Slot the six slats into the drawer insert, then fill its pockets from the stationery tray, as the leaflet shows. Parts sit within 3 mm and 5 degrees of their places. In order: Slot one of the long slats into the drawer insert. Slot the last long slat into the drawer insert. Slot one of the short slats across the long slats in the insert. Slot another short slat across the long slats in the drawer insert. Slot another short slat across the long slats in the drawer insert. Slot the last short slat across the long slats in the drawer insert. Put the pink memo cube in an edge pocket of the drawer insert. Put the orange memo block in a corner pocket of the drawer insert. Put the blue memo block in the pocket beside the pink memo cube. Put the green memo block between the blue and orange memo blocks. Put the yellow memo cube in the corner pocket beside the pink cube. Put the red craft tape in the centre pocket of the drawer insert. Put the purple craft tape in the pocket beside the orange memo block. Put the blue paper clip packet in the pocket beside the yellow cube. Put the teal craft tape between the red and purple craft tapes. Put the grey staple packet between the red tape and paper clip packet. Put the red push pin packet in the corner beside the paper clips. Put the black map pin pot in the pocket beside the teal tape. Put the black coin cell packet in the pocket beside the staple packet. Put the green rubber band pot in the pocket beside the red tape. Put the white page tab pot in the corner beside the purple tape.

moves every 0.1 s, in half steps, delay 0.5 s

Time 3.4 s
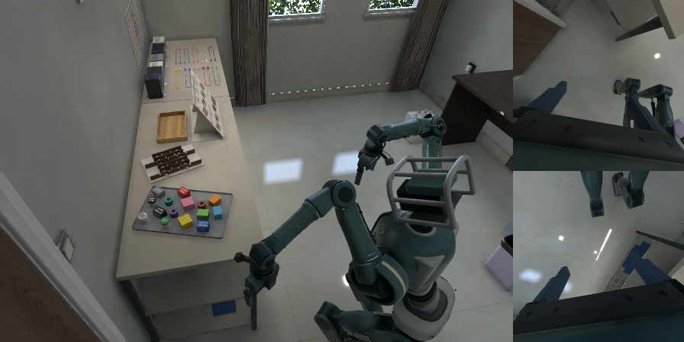C543 R614738491499600500433500426110e681698521 L504762374500600500568500573110e563686416

hold
R500498500 L500498500
R500490500e500490500 L500490500e500490500
R500480500e500480500 L500480500e500480500
R500472500e500470500 L500472500e500470500
R500464500e500464500 L500464500e500464500
R500456500e500460500 L500456500e500460500
R500448500e499456499 L500448500e503458500
R500450500e499456499 L500450500e503458500
R500458500e500458500 L500458500e500458500
R500462500e500460500 L500462500e500458500
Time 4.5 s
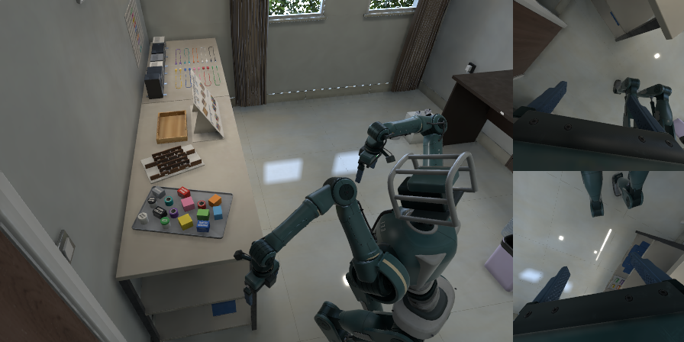C543 R614734491499600500433500426110e681694521 L504757374500600500568500573110e563682416

R500460500e500460500 L500460500e500458500
R500458500e500460500 L500458500e500460500
R500460500e500460500 L500460500e500460500
R500464500e500460500 L500462500e500460500
R500460500e500460500 L500460500e500460500
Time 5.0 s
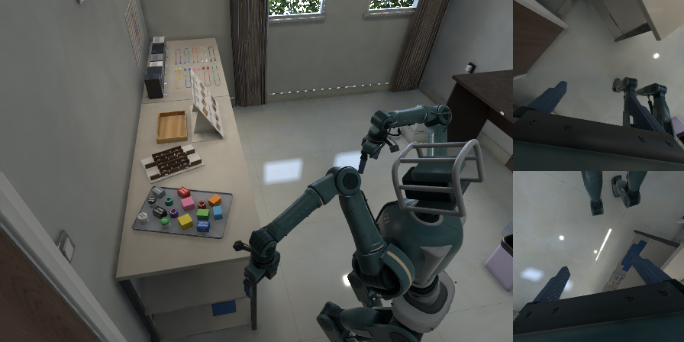C543 R614722491499600500433500426110e681682520 L504745374500600500568500573110e564670416

R500460500e500460500 L500460500e500460500
R500462500e500460500 L500462500e500460500
R500460500e500460500 L500460500e500460500
R500462500e500462500 L500462500e500462500
R500464500e500462500 L500464500e499462501
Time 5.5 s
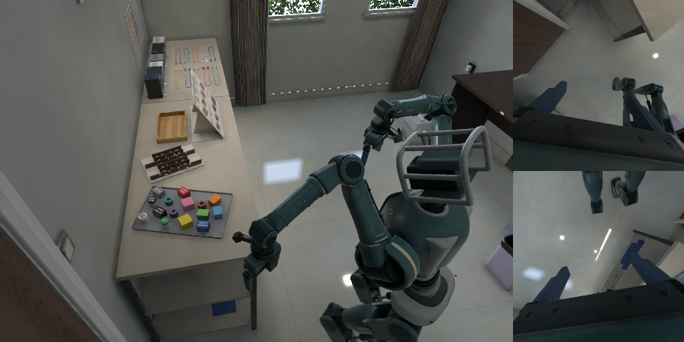C543 R614711491499600500433500426110e681671520 L504734374500600500568500573110e564659416

R500458500e500460500 L500460500e500460500
R500460500e500460500 L500460500e500460500
R500462500e500460500 L500460500e500460500
R500460500e500460500 L500460500e500460500
R500460500e500460500 L500460500e500460500
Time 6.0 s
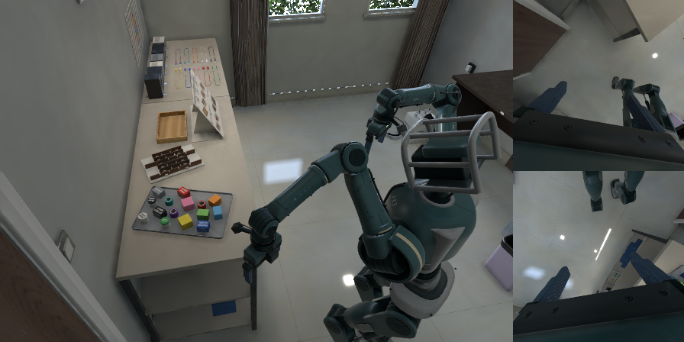C543 R614700491499600500433500426110e681660520 L504723374500600500568500573110e564648416

R500460500e500460500 L500460500e500460500
R500462500e500460500 L500462500e500460500
R500462500e500462500 L500464500e500462500
R500466500e501464501 L500466500e497462500
R500474500e501464501 L500474500e496462501
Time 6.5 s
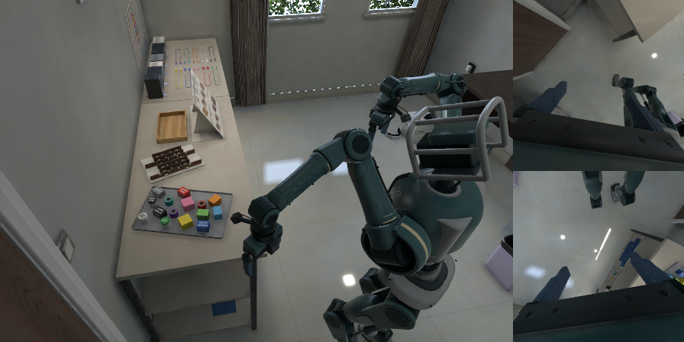C543 R614689491499600500433500426110e681649520 L504712374500600500568500573110e564637416

R500484500e501476501 L500484500e497476500
Le500490500
L500498500
hold
hold
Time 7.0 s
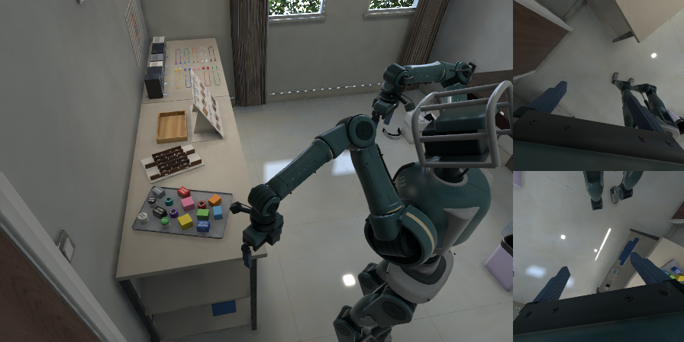C543 R614678491499600500433500426110e681639520 L504701374500600500568500573110e563626416

E493502
R500498500 E472508
E440516
E408525
E387531
E381532
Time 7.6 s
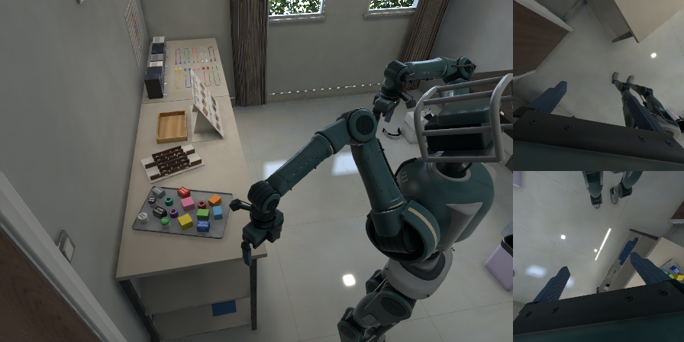C543 R614676491499600500433500426110e681635521 L504699374500600500568500573110e563623416

E394529
E423521
hold
hold
hold
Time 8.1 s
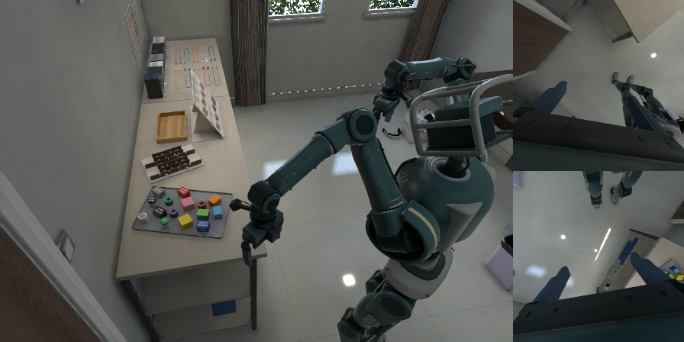C543 R614676491499600500433500426110e681635521 L504699374500600500568500573110e563623416

hold
hold
hold
hold
hold
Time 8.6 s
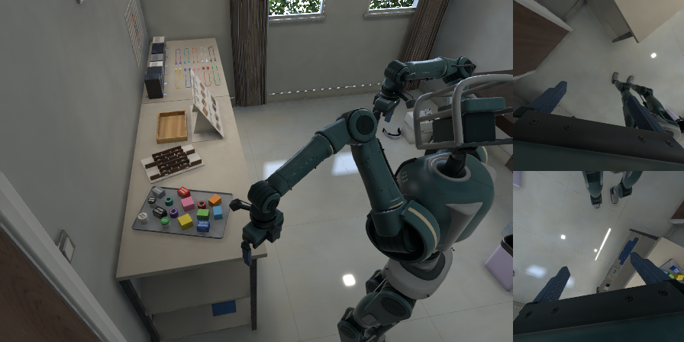C543 R614676491499600500433500426110e681635521 L504699374500600500568500573110e563623416

B501499501
B502497502
B504495503
B505493504
B506492505
B507491506
B509489507
B510487508
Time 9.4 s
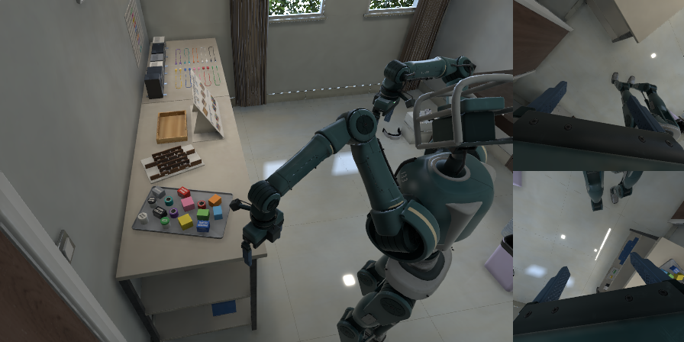C543 R614676492499600500433500426110e681635521 L504699374500600500568500574110e563623417

B511485509
B512484510
B514483511
B515481512
B516480513
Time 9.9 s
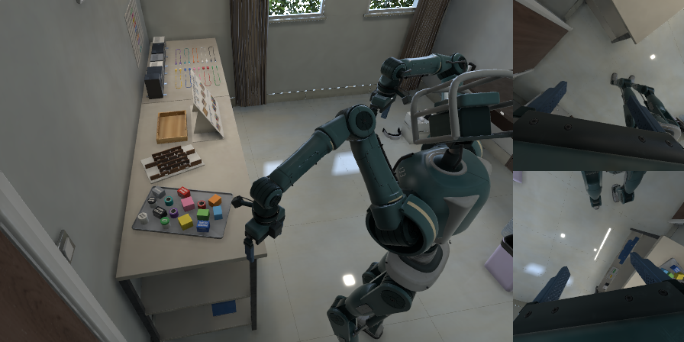C543 R612676498499600500435500424110e679635528 L505699378500600500566500575110e563623421

B517478514
B518477515
B519475516
B520474517
B521473517
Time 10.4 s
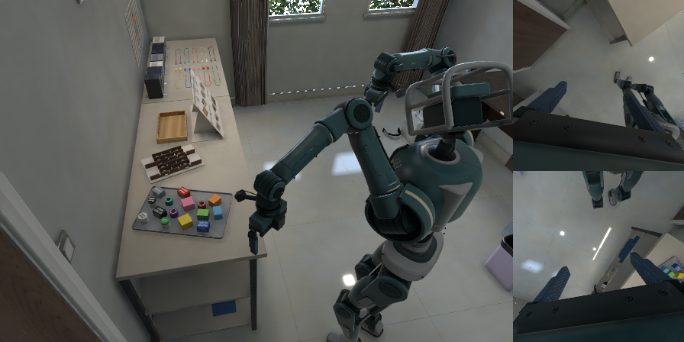C543 R609676508499600500438500422110e675635541 L508699384500600500563499578110e564623429

B522472518
B524471519
B524470519
B525469519
B526467521
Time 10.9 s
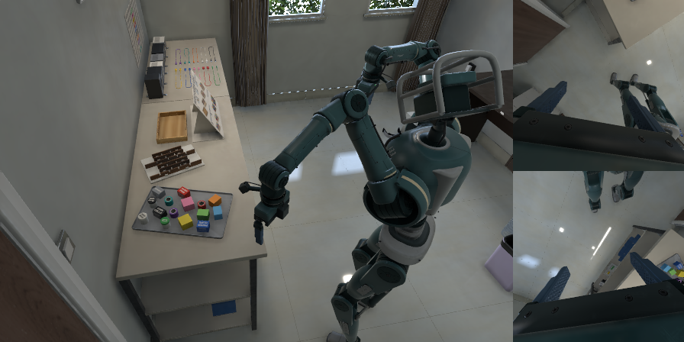C543 R605676523499600500443500418110e669635559 L511699393500600500558500582110e564623441

B527467522
B527466522
B527465522
B528464523
B529464524
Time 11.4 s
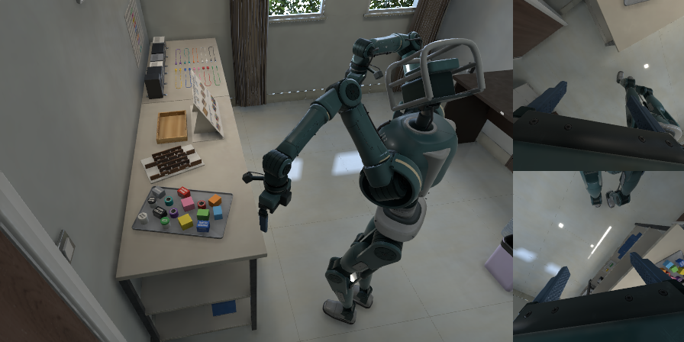C543 R597676541499600500449500414110e659635581 L513699405500600500552500586110e563623456

B530463524
B530463524
B530462524
B531461524
B531461525
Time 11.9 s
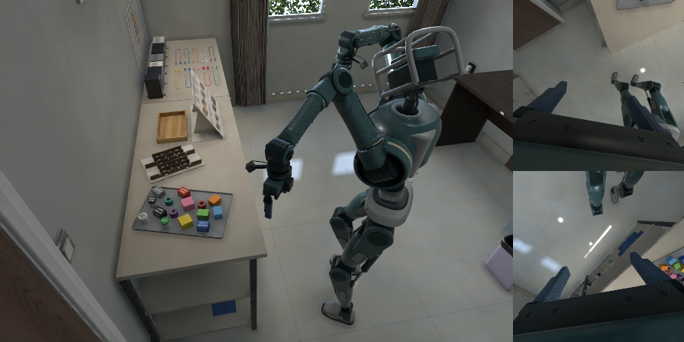C543 R588676562499600500456500410110e645635607 L516699418500600500544500590110e560623473

B531461525
B532461526
B532460526
B532460526
B532460525
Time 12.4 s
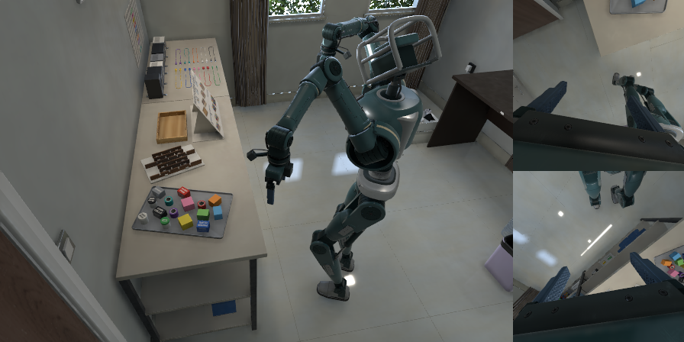C543 R575676583499600500465500406110e628635633 L516699433500600500536500593110e556623492

B532460525
B532460526
B532461526
B532461525
B531461525
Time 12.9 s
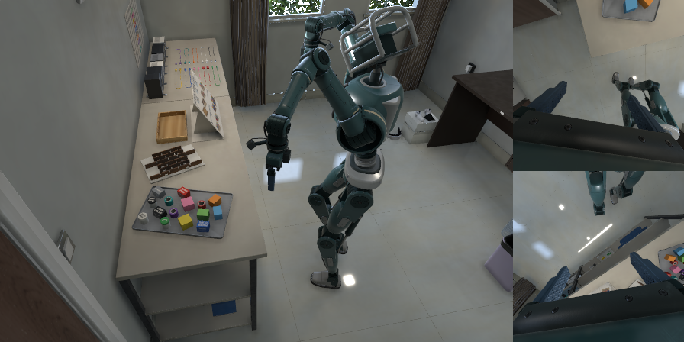C543 R559676603499600500474500403110e607635658 L516699449500600500526500597110e549623511

B530461525
B531461525
B531462524
B530463524
B529464524
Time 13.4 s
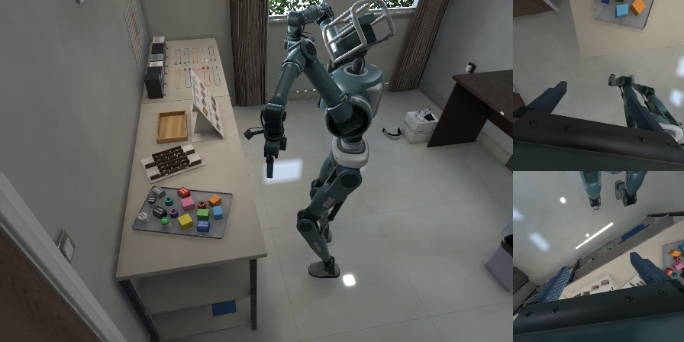C543 R541676622499600500484500401110e584635682 L513699464500600500517500599110e541623530

B528464523
B528464522
B528465522
B527466522
B526468521
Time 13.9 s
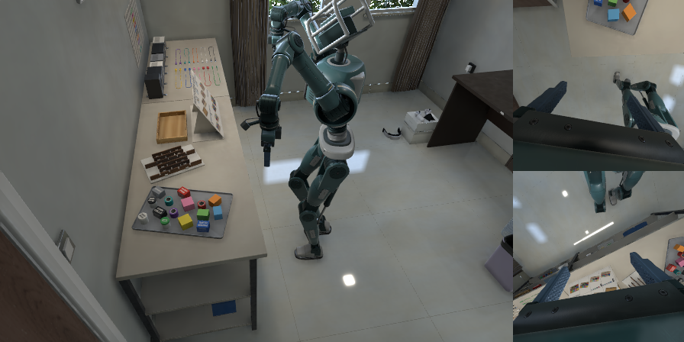C543 R523676639500600500493500400110e560635702 L510699478500600500507500600110e531623547

B525468521
B525469520
B524470519
B522472518
B521472518
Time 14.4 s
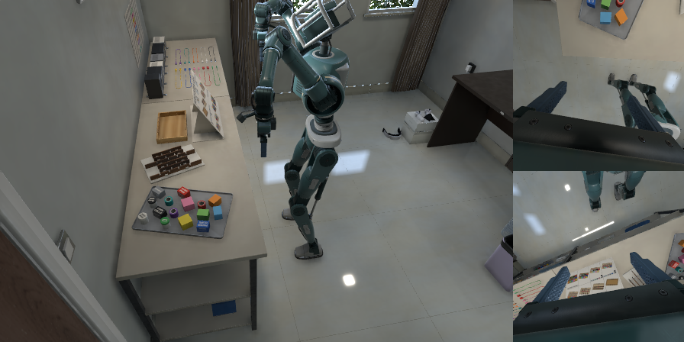C543 R505676652500600500502500400110e536635718 L506699491500600500499500600110e521623561

B521473517
B520475516
B519477515
B518478514
B516479514
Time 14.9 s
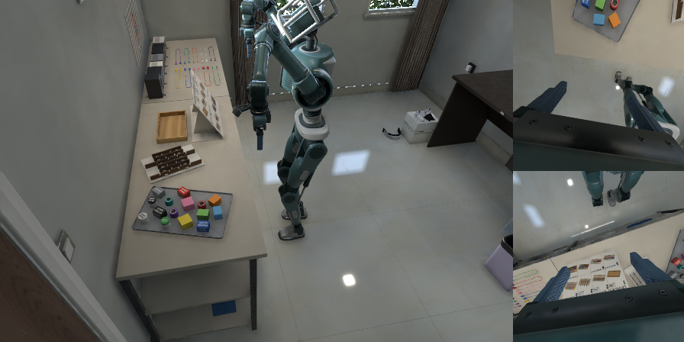C543 R488676662500600500509500400110e514635731 L501699502500600500491500600110e511623573

B515480513
B514482511
B513483510
B512485510
B511486509
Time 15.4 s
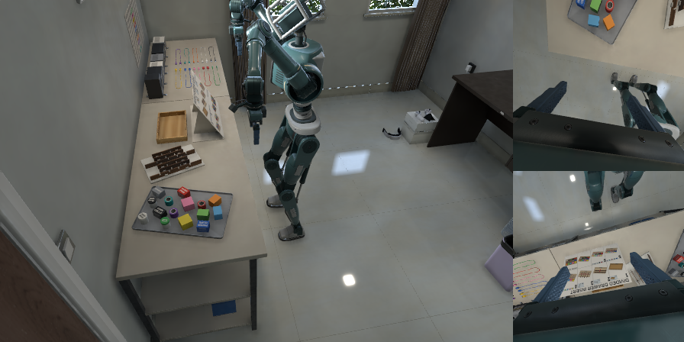C543 R475676669500600500515500401110e496635740 L497699510500600500485500599110e502623582

B510488508
B508489507
B506491506
B505493504
B505495503
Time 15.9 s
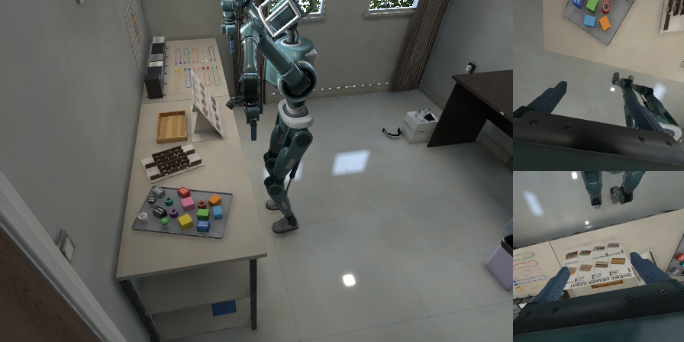C543 R465676674500600499519500402110e482635746 L494699516500600500481500598110e496623588

B503496502
B502497502
hold
hold
hold
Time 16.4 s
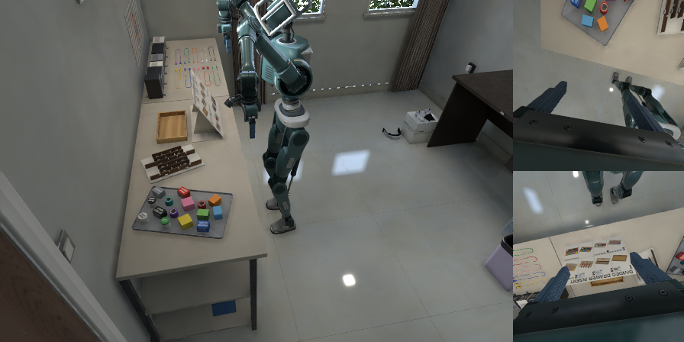C543 R460676677500600499522500402110e475635749 L492699519500600500479500598110e492623592

R492518509
R482538522
R470564536
R461586548e499554542
R455596554e502558545
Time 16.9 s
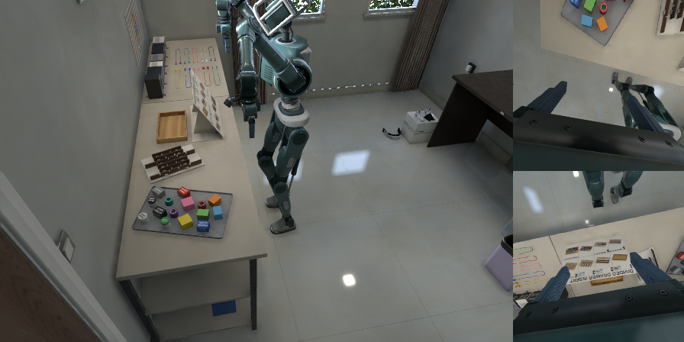C543 R459676677500600499522500402110e473635749 L492699520500600500479500598110e491623592

R455596554e502560540
R455598554e505560536
R456598553e509554532
R455598554
R453594555
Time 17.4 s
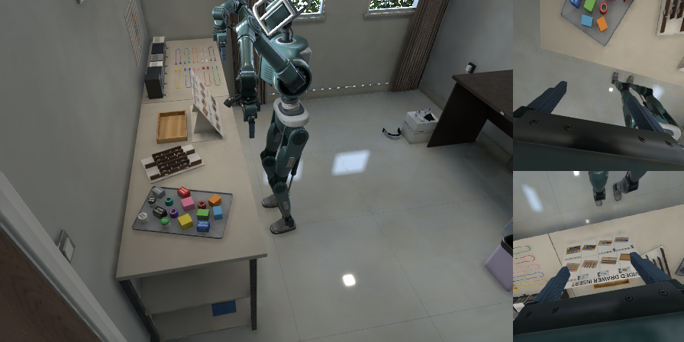C543 R451692686500600499522499402110e472644756 L492699520500600501479500598110e491623592

R454582552
R457570550
R466548538
R479530524502498499500
R490512510
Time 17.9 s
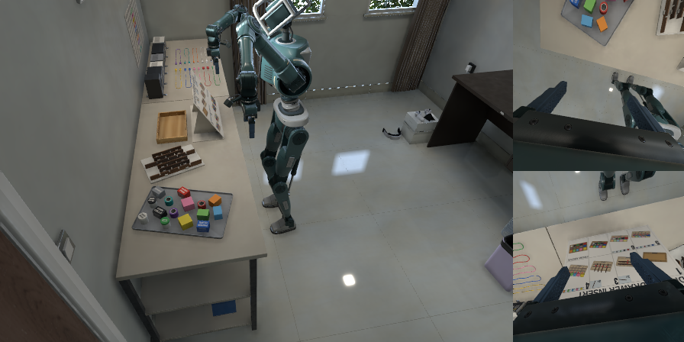C543 R438719700500600499522499402110e474660766 L492699520500600500479500598110e491623592

R497502502501500502500
hold
hold
R500500500 B500500501
B497501507
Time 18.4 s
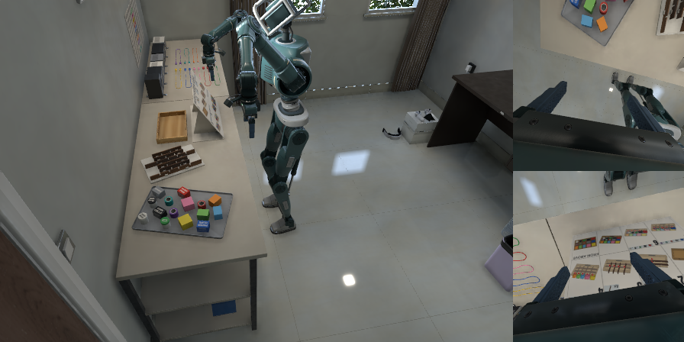C543 R429733710501600500522500403110e475668769 L492699520500600500479500598110e491623592

B491502519
B485503533
B479504546
B474505557
B471506564
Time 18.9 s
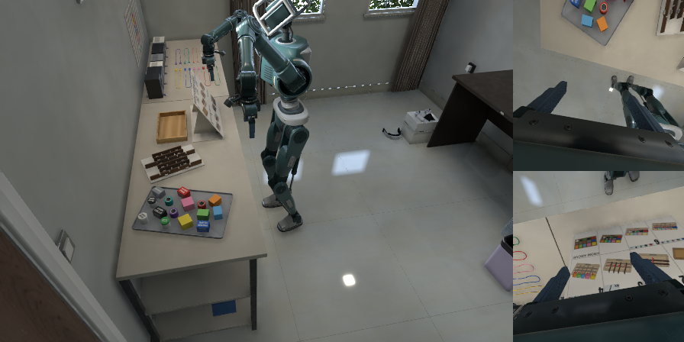C543 R429733710500600500522500403110e475668769 L492699520500600500478500598110e491623592

B468506570
B467506573
B467506573
B468506570
B470505565
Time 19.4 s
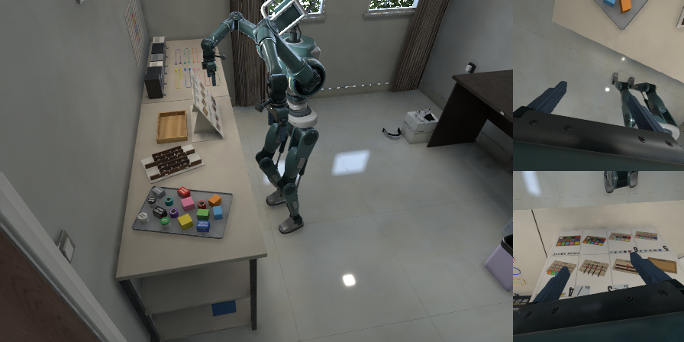C543 R432733692500600500538500407110e469668758 L525699514500600500463500593110e509623586

B474504557
B479504546
B485503534
B491502522
B497501510
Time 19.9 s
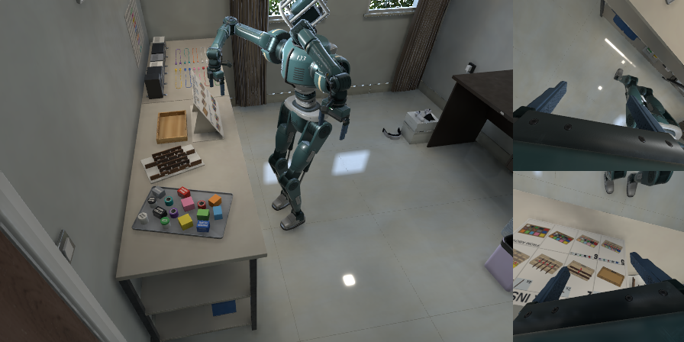C543 R444733662500600500561500421110e461668736 L581699516500600501439499579110e546623581

B502497509
B506492519
B510487534
B514482547
B518478558
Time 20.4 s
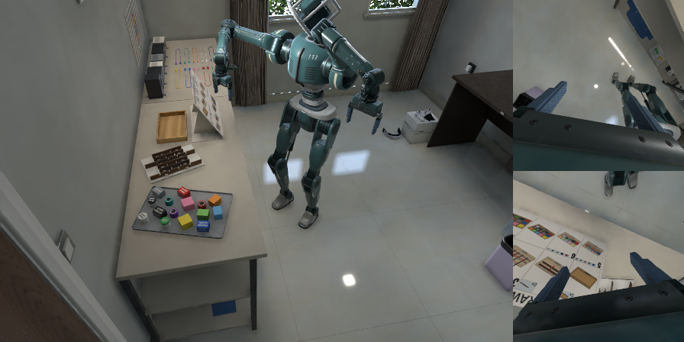C543 R452733649499600500572501430110e459668723 L609699523500600500429499570110e568623583

B520475565
B521474571
B522473573
B522473573
B521474570
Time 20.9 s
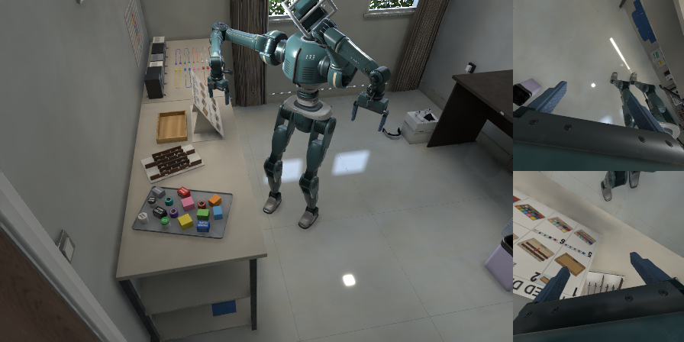C543 R446733635499600500579500439110e447668711 L617699528500600500421500561110e569623583

B519477563
B516480554
B513483544
B510488533
B505493519
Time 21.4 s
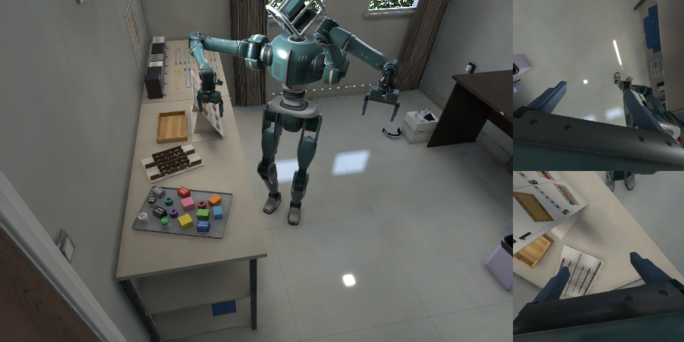C543 R440733600500600500593500463110e420668675 L632699544500600500407500538110e572623584

hold
hold
hold
hold
hold
